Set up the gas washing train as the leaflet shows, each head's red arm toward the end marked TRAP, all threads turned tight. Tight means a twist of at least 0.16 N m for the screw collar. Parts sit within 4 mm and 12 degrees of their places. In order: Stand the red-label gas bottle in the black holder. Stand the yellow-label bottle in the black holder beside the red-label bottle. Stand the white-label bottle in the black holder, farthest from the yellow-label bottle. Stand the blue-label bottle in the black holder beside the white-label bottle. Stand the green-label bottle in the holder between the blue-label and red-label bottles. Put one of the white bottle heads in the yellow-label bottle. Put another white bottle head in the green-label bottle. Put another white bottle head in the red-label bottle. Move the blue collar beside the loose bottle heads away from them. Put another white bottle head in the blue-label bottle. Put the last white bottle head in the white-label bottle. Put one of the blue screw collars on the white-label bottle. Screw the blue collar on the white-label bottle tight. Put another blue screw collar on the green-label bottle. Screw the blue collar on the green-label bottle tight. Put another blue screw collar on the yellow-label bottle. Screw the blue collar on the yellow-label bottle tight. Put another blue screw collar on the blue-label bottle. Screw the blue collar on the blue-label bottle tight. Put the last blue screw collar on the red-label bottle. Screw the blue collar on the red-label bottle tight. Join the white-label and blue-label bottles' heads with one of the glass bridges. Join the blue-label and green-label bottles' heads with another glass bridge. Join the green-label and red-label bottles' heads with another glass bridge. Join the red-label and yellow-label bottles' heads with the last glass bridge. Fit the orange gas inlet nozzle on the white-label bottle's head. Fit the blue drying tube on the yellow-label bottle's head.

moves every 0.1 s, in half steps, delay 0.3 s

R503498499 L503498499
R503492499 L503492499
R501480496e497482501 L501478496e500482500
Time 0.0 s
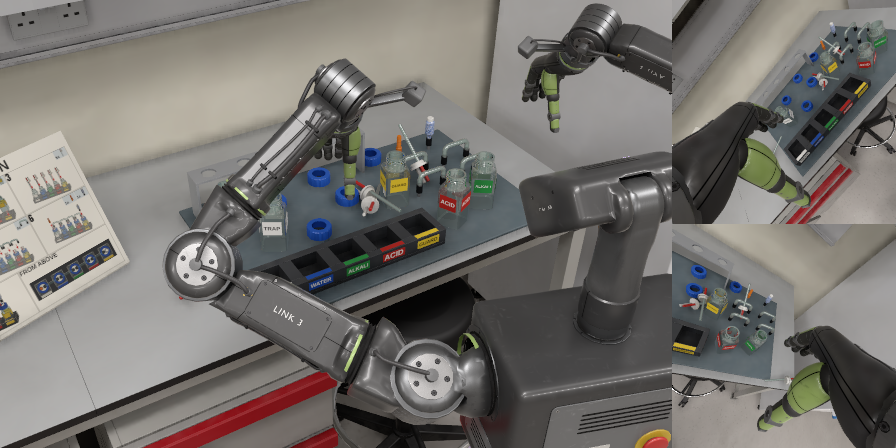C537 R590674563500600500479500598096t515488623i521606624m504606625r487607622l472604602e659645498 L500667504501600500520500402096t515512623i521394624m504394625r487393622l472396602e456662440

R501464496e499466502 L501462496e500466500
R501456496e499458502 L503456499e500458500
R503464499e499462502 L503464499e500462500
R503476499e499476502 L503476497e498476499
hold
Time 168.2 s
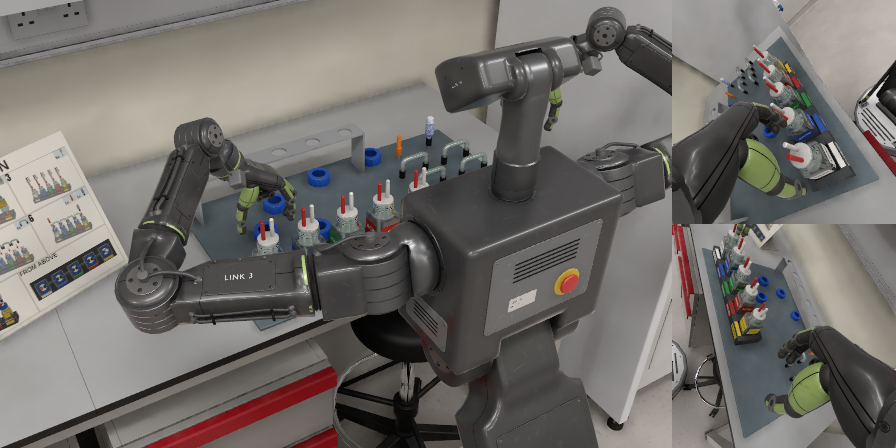C537 R591689580500600500403500524052t515513625i524580625m506580626r490540565l479539559e677675550 L464710534498600501415499447080t515501625i523406625m506406625r491460566l478461559e433686454

L486582590501458498500
L486586590503456499500
L486586590502456501500
L487586588502456501500
L488580582502460501500
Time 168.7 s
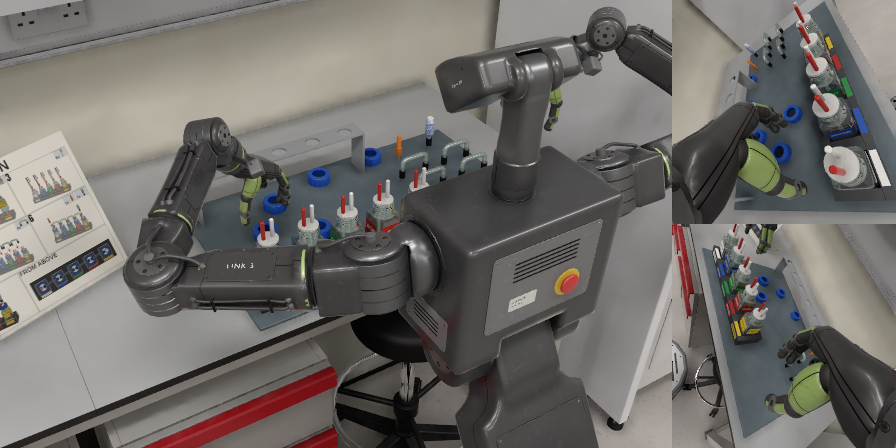C537 R592690580500600500403500524052t515513625i524580625m506580626r490540565l479539559e677675550 L461721554499600500436499423080t515501625i523406625m507406625r491460566l478461559e434689465

L489566569502466501500
L492546547502476501500
L496520518
hold
L500498496
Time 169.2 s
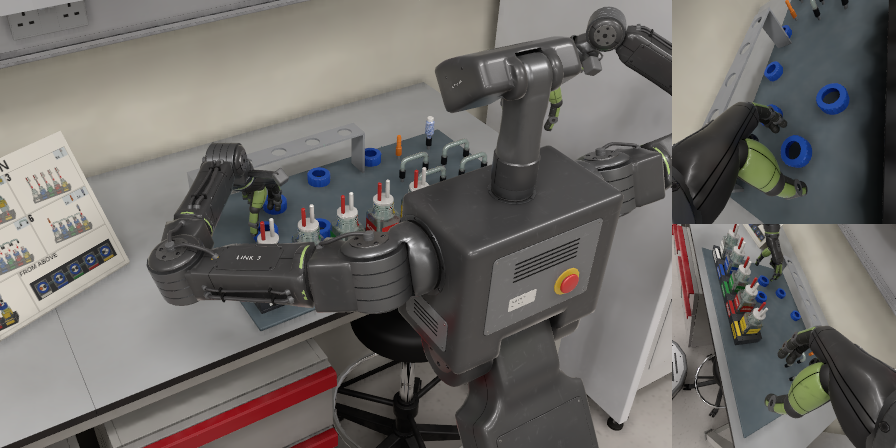C537 R592690580500600500403500524052t515513625i524580625m506580626r490540565l479539559e677675550 L457742577500600499469499405080t515501625i523406625m507406625r491460566l478461559e438698481

hold
L501508498503500499500t500496500i500505500m500505500
L501522498
L499532497501498498500i500505500m500505500
L501534498t500497500i500505500m500505500
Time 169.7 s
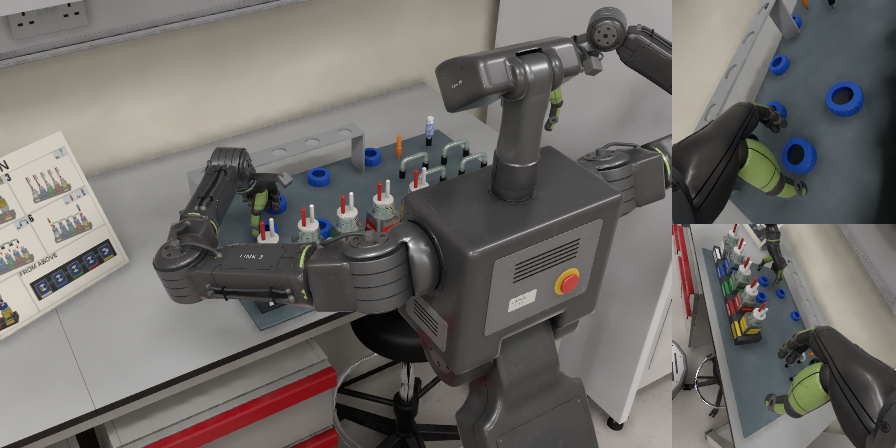C537 R592689580500600500403500524052t515513625i524580625m506580626r490540565l479539559e677675550 L457745579499600499473499404080t515501625i523406625m507406625r491460566l478461559e439699483

L501526498t500497500i500505500m500505500
Lt500497500i500505500m500505500
Lt500497500i500505500m500505500
Lt500496500i500505500m500505500
Li500505500m500505500
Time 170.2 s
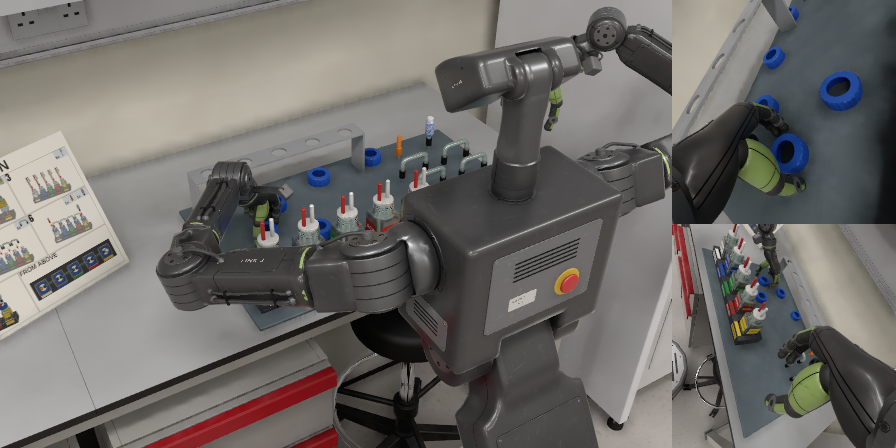C537 R592690580500600500403500524052t515513625i524580625m506580626r490540565l479539559e677675550 L457753580500600500474500403067t515496625i523414625m506414625r491460566l478461559e440703482

Lt500496500i500505500m500505500
Lt500496500i500505500m500505500
Lt500496500i500505500m500505500
Lt500501500i500505500m500506500
Lt500497500i500501500m500501500
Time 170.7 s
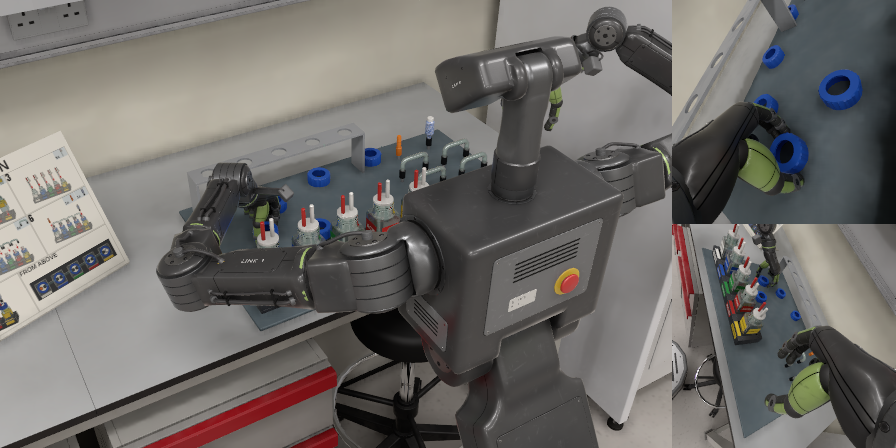C537 R592690580500600500403500524052t515513625i524580625m506580626r490540565l479539559e677675550 L457753580500600500474500403054t515491625i523422625m506422626r491460566l478461559e440703482

L499482497t501490500i500502500m500502499r499500498l501500499
L499450497t501483498i500503499m500504498r500500497l501500497e493474501
L499416497t501484498i500506499m500507498r500500497e490460502
L499390497t500484498i499509499m500509498r500500497l501500497e491454505
L500380496m500510497r500500497e492450508
L501376494500498500500r500500497l500500498
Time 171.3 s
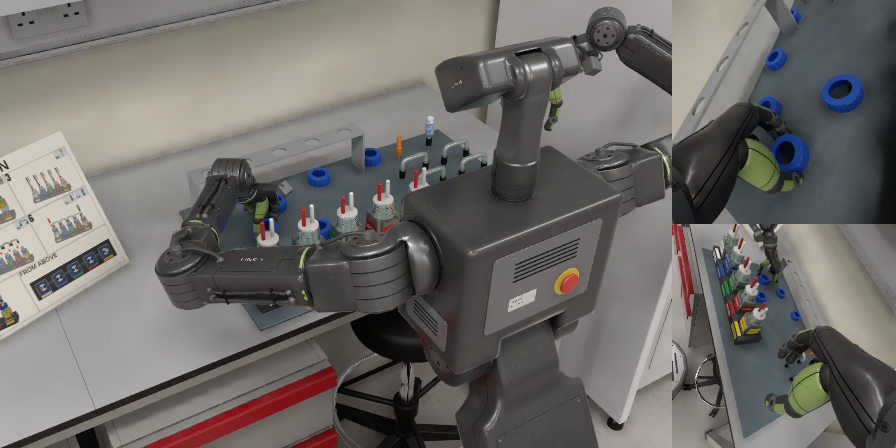C537 R592690580500600500403500524052t515513625i524580625m506580626r490540565l479539559e677675550 L457748580500600500474500403048t515488625i524425626m506424626r490460564l479461558e439700482

L502384481500484500500t501485498r500500497l500500498
L505390459500462500500
L509414434500442500500t501484498m499509498r500499497l500499498
L513444416500426500500
L514470404498414499500
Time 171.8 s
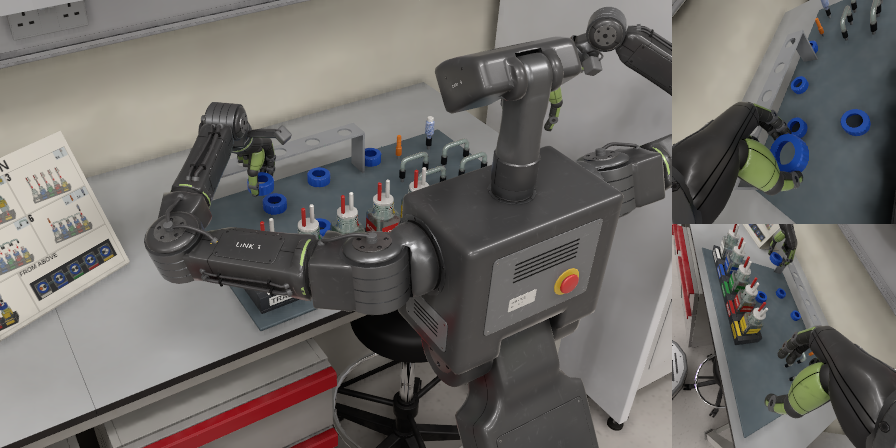C537 R592690580500600500403500524052t515513625i524580625m506580626r490540565l479539559e677675550 L457717578500600501479501402047t515488625i524425626m507425625r491460560l479461554e437687482

L517488398498406499500m500508498r499499499l500499499
L517498398498404499500
L516500400498406499500e502474505
L514504410498416499500r500499499l500499499e504456506
L511510431497438501500e505452504
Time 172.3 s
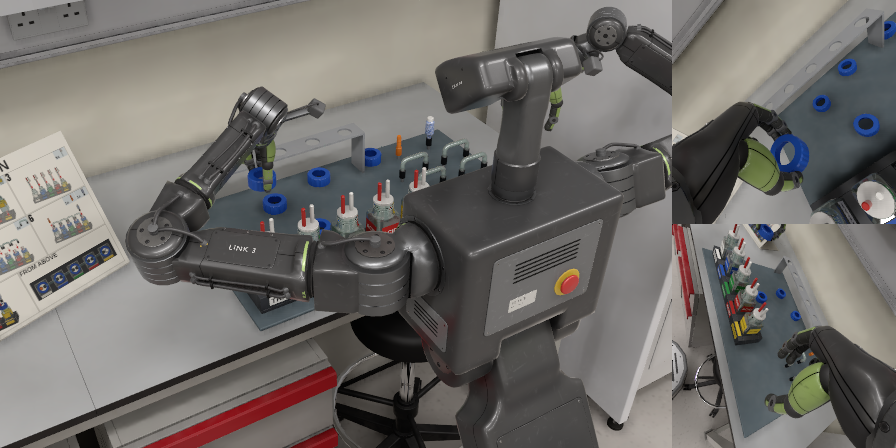C537 R592689580500600500403500524052t515513625i524580625m506580626r490540565l479539559e677675550 L461704555500600501548501412047t515488624i523426626m506426625r490459557l479460552e434679471

L507514455497460501500e505464504
L503508477
L501502492496496498500
hold
hold
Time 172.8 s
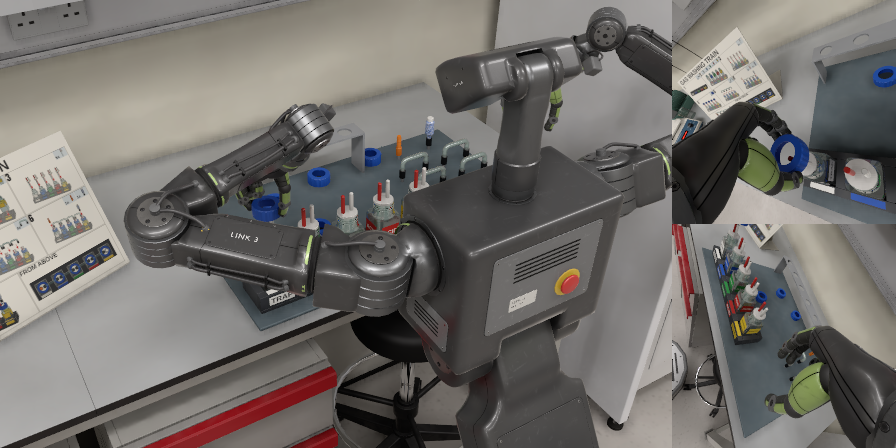C537 R592690580500600500403500524052t515513625i524580625m506580626r490540565l479539559e677675550 L464706535500600502592501461047t515488624i523426626m506425625r490458556l478458551e435670471

L498516499e501498498
L496534498e500494491
L496550498e500494491
L499560497e498502495
L500552496
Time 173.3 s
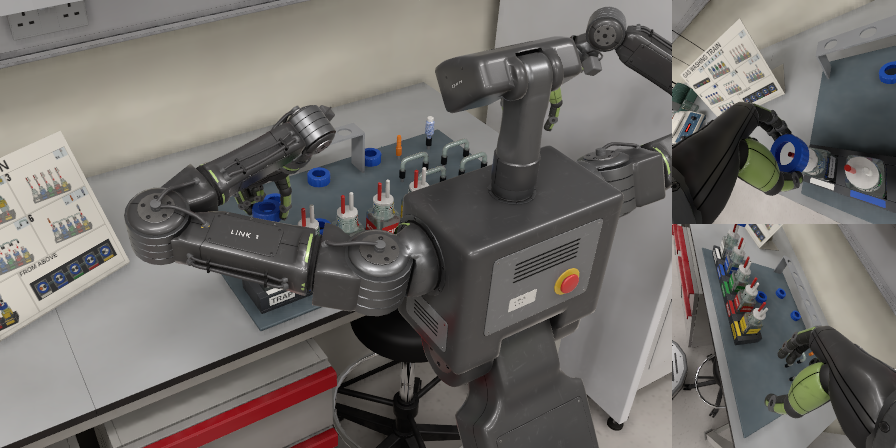C537 R592690580500600500403500524052t515513625i524580625m506580626r490540565l479539559e677675550 L464708535500600500593500463047t515488624i523426626m506425625r490458556l478458551e435669471

L502538496500508500500
L503520497501548498500
L503506497501588498500
L502504495501604498500
L502504495499604497500
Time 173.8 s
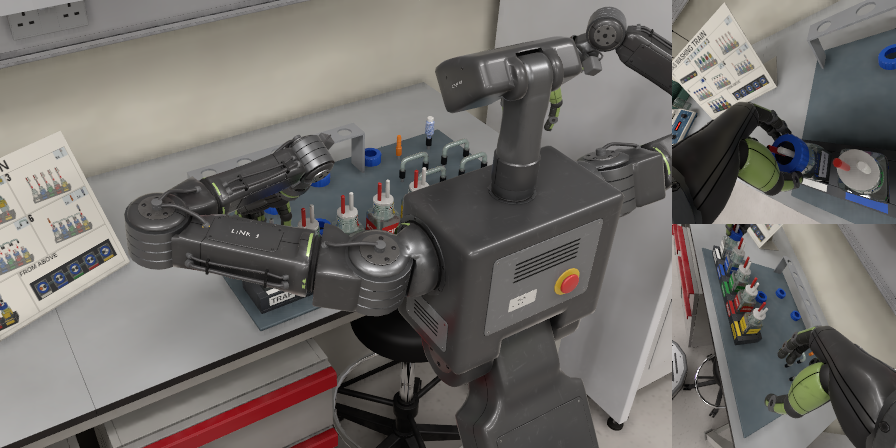C537 R592690580500600500403500524052t515513625i524580625m506580626r490540565l479539559e677675550 L464721535500600500592500461047t515488624i523426626m506425625r490458556l478458551e434671470

L504504495501596498500
L505504498501590498500
L503504497499586497500
L502504495499586497500
L502504495501584498500
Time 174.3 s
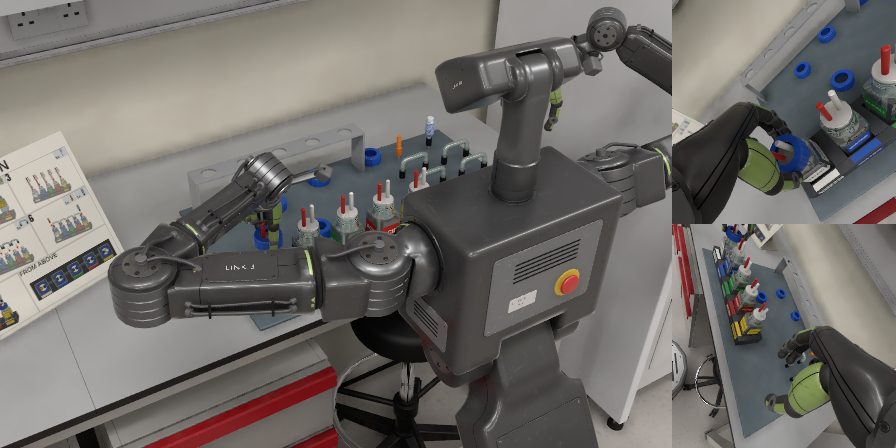C537 R592689580500600500403500524052t515513625i524580625m506580626r490540565l479539559e677675550 L464722535501600500529500404047t515488624i523426626m506425625r490458556l478458551e434676444

L502504495499586497500
L502504495499592497500
L500504496499596497500e492500558
L500504496499604497500
L501504494498612499500
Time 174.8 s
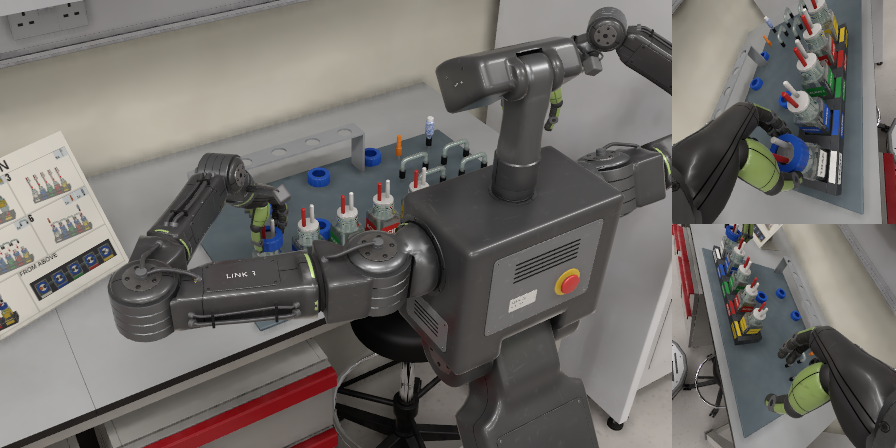C537 R592689580500600500403500524052t515513625i524580625m506580626r490540565l479539559e677675550 L465722534500600499451499413047t515488624i523426626m506426625r490458556l478458551e434678442

L499504493498614499500e503500602
L499504493498616499500e509488603
L496504494498616499500
L496504494498616499500e520492592
L496504494498616499500e524476583
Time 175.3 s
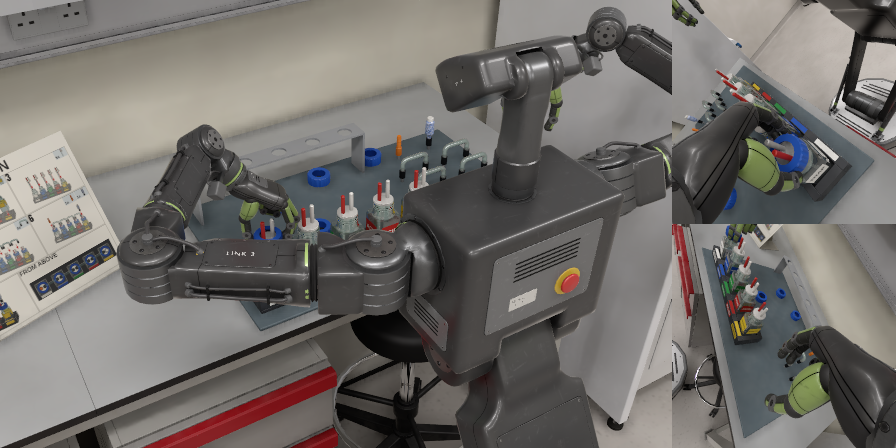C537 R592690580500600500403500524052t515513625i524580625m506580626r490540565l479539559e677675550 L465722534500600499400500492047t515488624i523426626m506426625r490458556l478458551e433678463

L495502496498616499500e531438573
L495502498498616499500e538414563
L493502497498610499500e540414548
L493502495497572501500e525448527
L495502496497528501500
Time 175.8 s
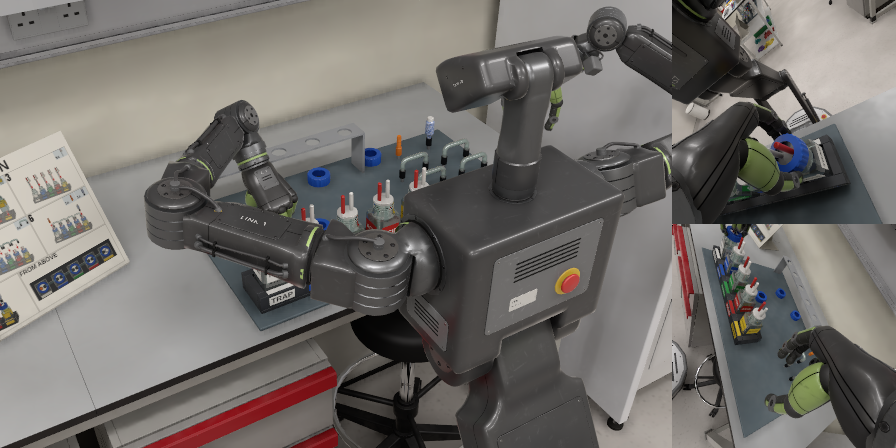C537 R592690580500600500403500524052t515513625i524580625m506580626r490540565l479539559e677675550 L465722534499600500445500584047t515488624i523426626m506425625r490458556l478458551e439670486

hold
hold
hold
hold
Lt501487499i499507499m500506499r500499500
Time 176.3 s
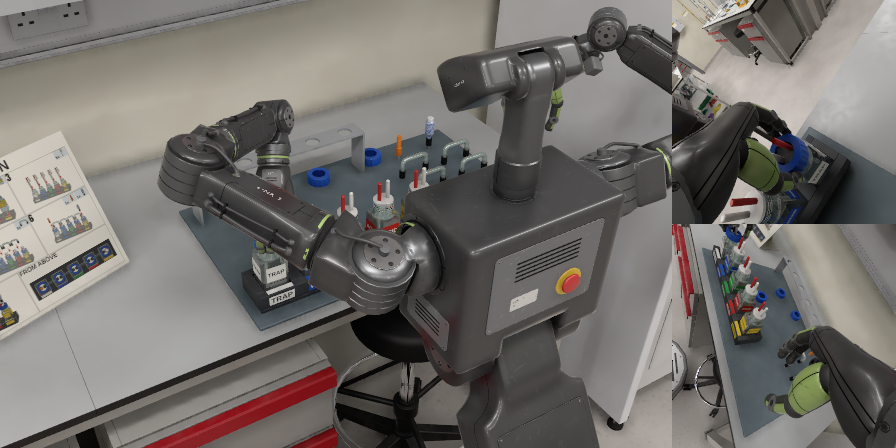C537 R592690580500600500403500524052t515513625i524580625m506580626r490540565l479539559e677675550 L465722533499600499496501600047t514488624i523426626m506425625r490458556l478458551e444659492

Lt500495500i500503500m500502500
Lt500501500i500499500m500499500r500501500
Lt500503500i500497500m500497500r500501500
Lt500505500i500495500m500495500
Lt501505500i500490500m500491500r500501502l500501501
Lt501503500i500493500m500493500r500501506l501502505
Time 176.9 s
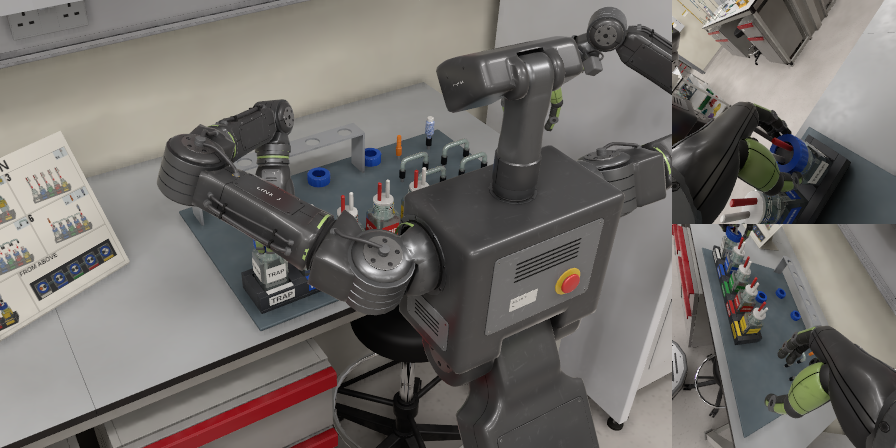C537 R592690580500600500403500524052t515513625i524580625m506580626r490540565l479539559e677675550 L464722533499600499496501600049t514489624i524425626m506424625r490457556l478458551e444659492

Lt501498500m500496500r500500505l500502504
L501496498500494500500r500501503l501502504
L499494497502456501500r500500502l500501504
L499494497502414501500r500500502e486502472
L497492497502392501500t500499500r500500502l500500503
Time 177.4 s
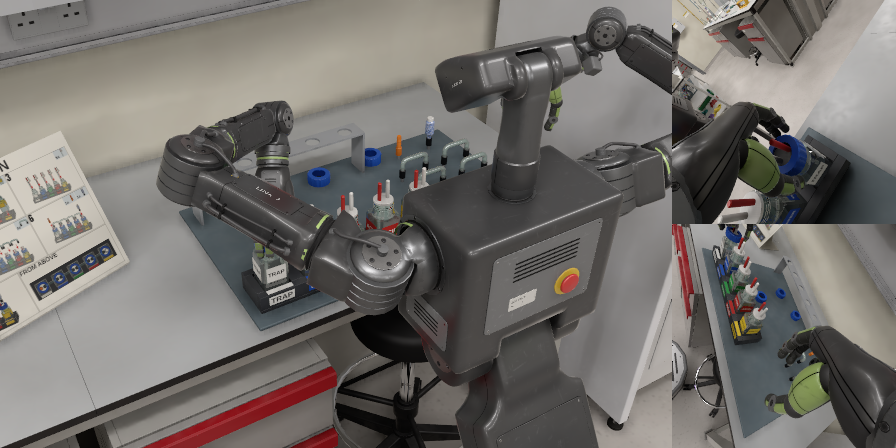C537 R592690580500600500403500524052t515513625i524580625m506580626r490540565l479539559e677675550 L464723533499600499496501600063t515494624i523416626m506415625r490459561l478460555e444659492

L499490497504386502500r500500502e475504439
L499490497504386502500r500500502e474504425
L499492497502386501500r500500502e476502415
L502494496503386499500e475520399
L501494498504386502500
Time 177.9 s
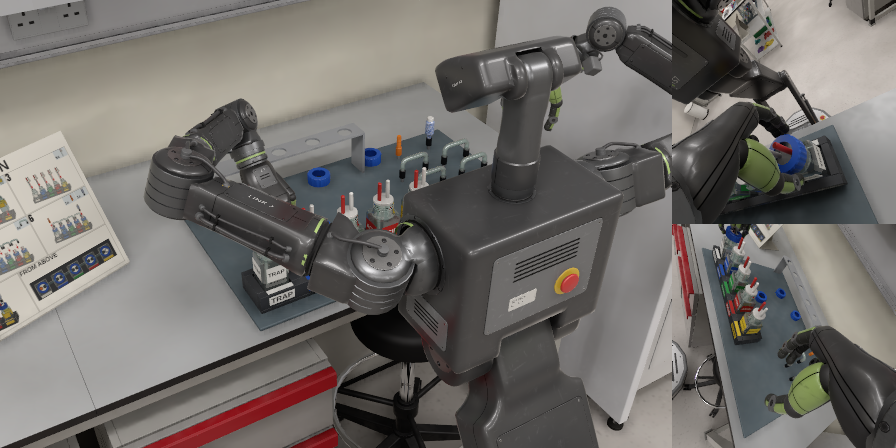C537 R592690580500600500403500524052t515513625i524580625m506580626r490540565l479539559e677675550 L464721534498600499429500570060t515491624i523416626m506415625r490459564l478461559e440660483

L501494498504386502500
L501494498504388502500
L501496498502396501500e505506410
L503498499503408499500
L503498499504414502500
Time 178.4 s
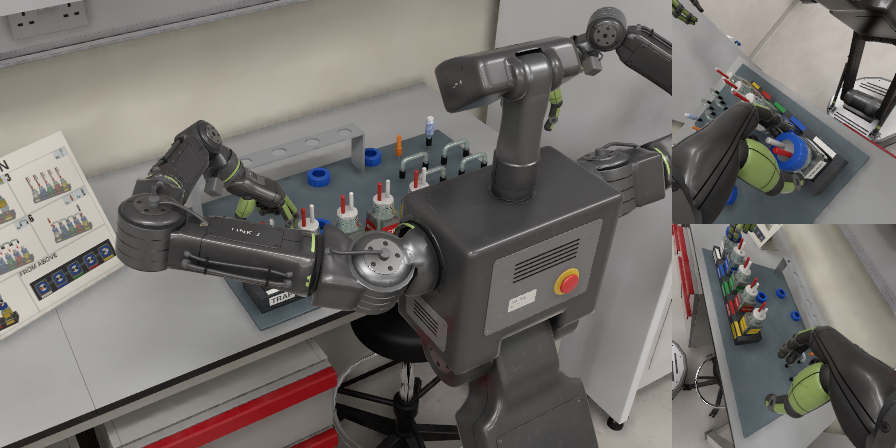C537 R592689580500600500403500524052t515513625i524580625m506580626r490540565l479539559e677675550 L464720534499600499405498470060t515491624i523416626m506415625r490459566l478461559e435664457

L503500499502420501500
L503498499502424501500e503514477
L503500499502424501500e500520491
L500502500502420501500e496514505
L500502500500418500500
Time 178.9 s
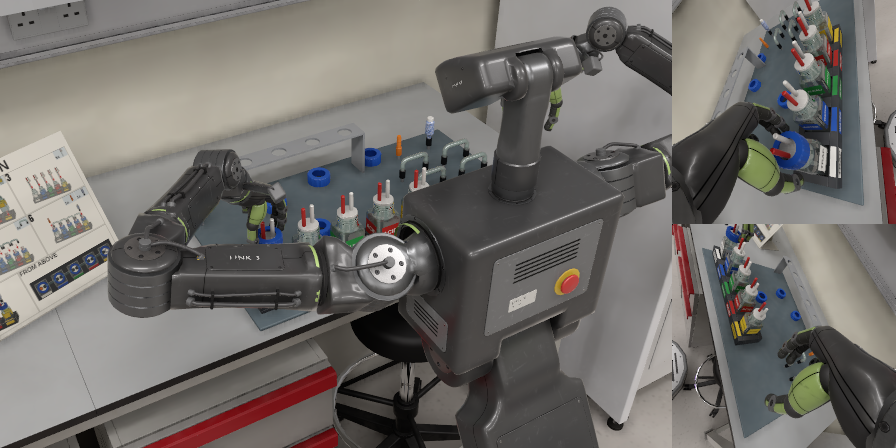C537 R592689580500600500403500524052t515513625i524580625m506580626r490540565l479539559e677675550 L464720534500600499462499408061t515491624i523415626m506415626r490459566l478461559e436666440

L500502500500416500500
L500504500499410502500
L499504502499404502500
L499506502501396503500
L500506500501400503500
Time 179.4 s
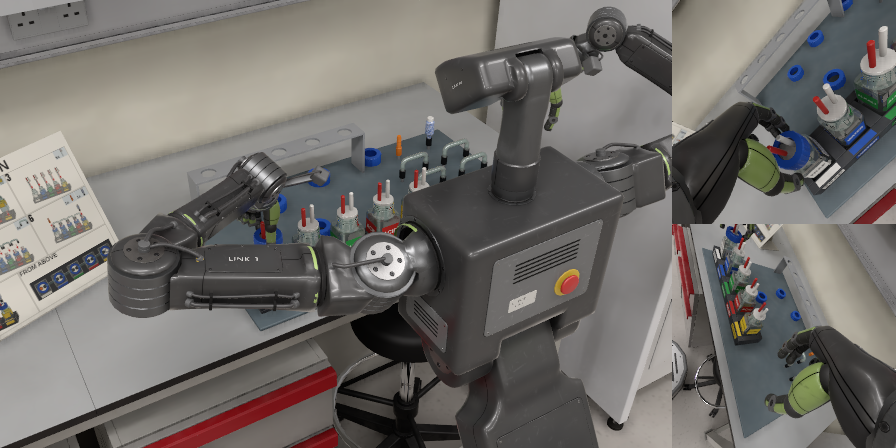C537 R592689580500600500403500524052t515513625i524580625m506580626r490540565l479539559e677675550 L464721533500600499535499406061t515491624i523415626m506415626r490459566l478461559e435667444

L501502498499438502500
L501500498497478501500
hold
hold
hold
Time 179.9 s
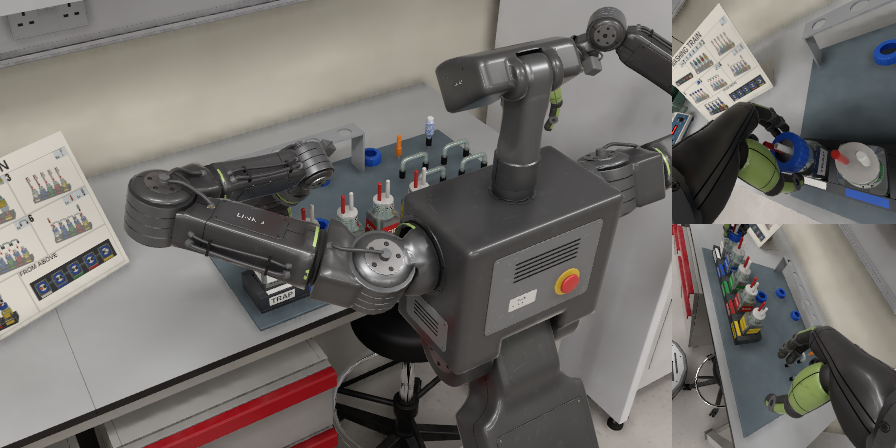C537 R592690581500600500403500524052t515513625i524580625m506580626r490540565l479539559e677675550 L464722534500600500592500461061t515491624i523415626m506415626r490459566l478461559e437659469

Lt500499500m500501500
Lt500488500i500511500m500512500
L499498497
Lt500490500i500511500m500511500
Lt500497499i500499499m500499499
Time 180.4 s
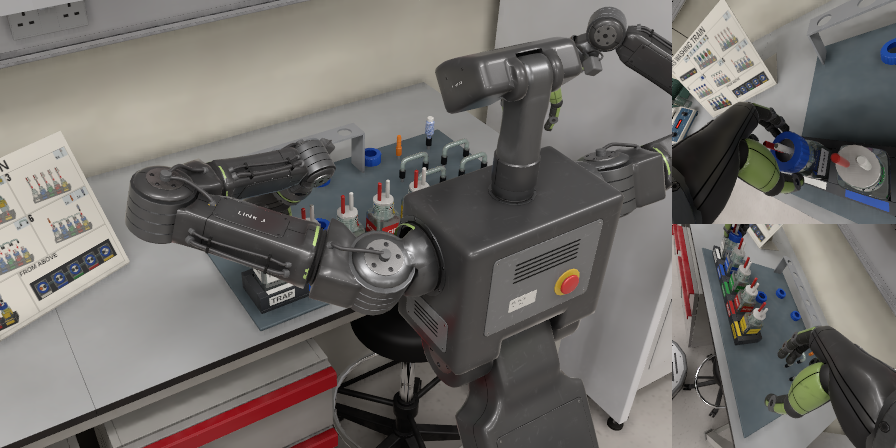C537 R592689580500600500403500524052t515513625i524580625m506580626r490540565l479539559e677675550 L464722534500600500593500463060t515491624i523415626m506415626r490459566l478461559e437659470

Lt501490499i499501499m500501499r500500498l501499498
Lt501484498i499504499m500503498r500500497
L501498498501530498500t501486498m500505498l501499497e494502464
L500500500501576498500t500485498i499509499m500508498r500500497
L499498497501600498500r500500497l500500498
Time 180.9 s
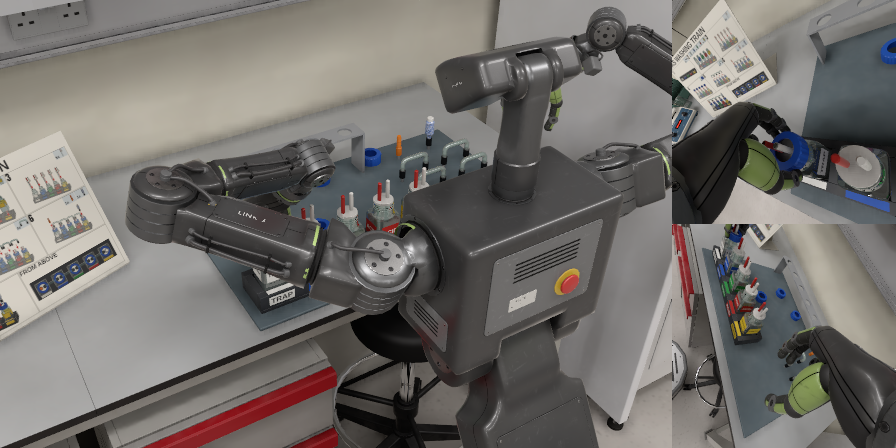C537 R592690580500600500403500524052t515513625i524580625m506580626r490540565l479539559e677675550 L464723534500600499593500463049t515485624i524421626m506422626r490459565l479461558e437659470

L498498495503600499500l500500498
L498500499503596499500r500500497l500500498
L499498502503588499500e507524431
L502498501503580499500r500499497l500499498
L502498501501578498500
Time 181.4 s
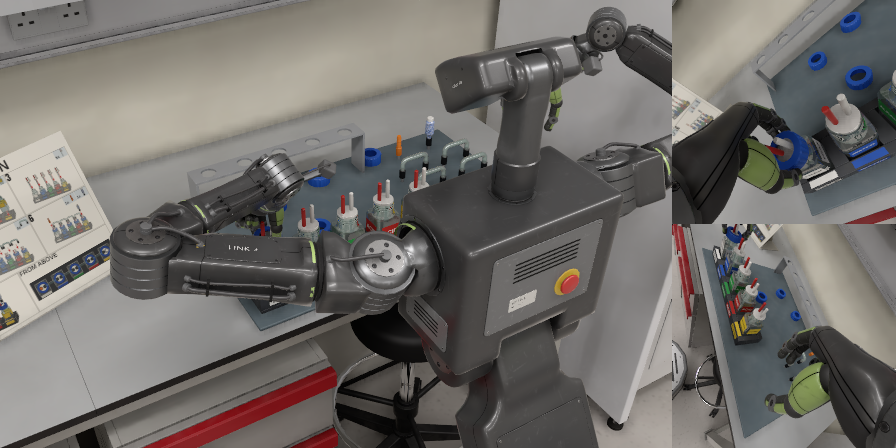C537 R591689580500600500403500524052t515513625i524580625m506580626r490540565l479539559e677675550 L464723534500600499544499410048t516484625i523421626m506422625r490459561l479460555e435666450

L499500502501580498500
L499500502503580499500i500508499r499499498l500499498
L502500501502582501500e493508530
L502500501500588500500e489522545
L502500501501594498500
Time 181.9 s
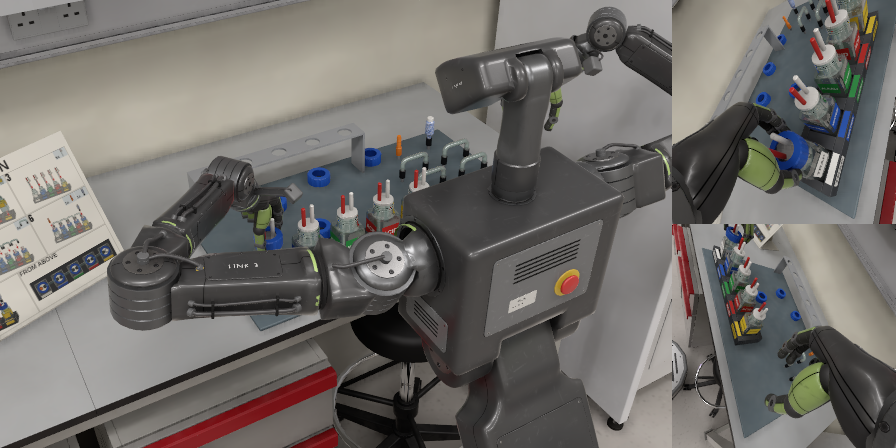C537 R592689580500600500403500524052t515513625i524580625m506580626r490540565l479539559e677675550 L464723535500600500470500405048t516485625i523422626m506423625r490458557l479459552e436671440

L504500502501604498500
L504500500500610500500
L505500498500614500500
L505500498500616500500e510496605
L503500497500616500500e517488604
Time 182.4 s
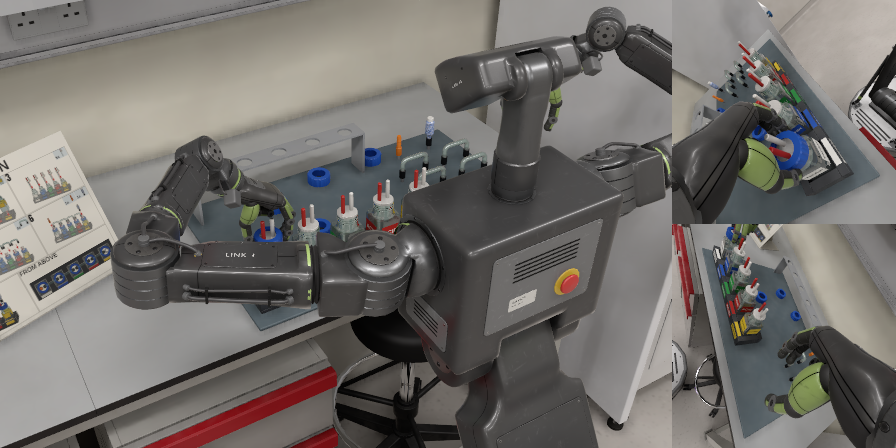C537 R591689580500600500403500524052t515513625i524580625m506580626r490540565l479539559e677675550 L464723535500600501407500463047t516485625i524422625m506423625r490458556l478458551e433674453

L503500497499616502500
L504500495499616502500e526484584
L502500495499616502500e531458573
L500500496499614502500e538428563
L498498495499606502500e533440545
